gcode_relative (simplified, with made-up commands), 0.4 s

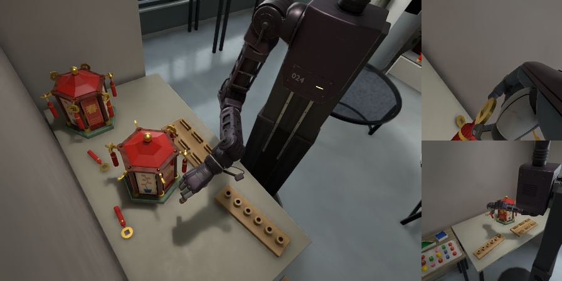R 462 -144 207, 33 -27 -90, 92 -13 37, 22, tips 12 15 104, 12 62 105, 5 37 58, -8 35 52, -18 33 47. Base. Camera 744 19 910, -57 -25 -78, -53 84 12

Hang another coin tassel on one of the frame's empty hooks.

G91 G1 X1.8 Y-4.0 Z1.1 A1.2 B-1.3 C-1.3 S7.0
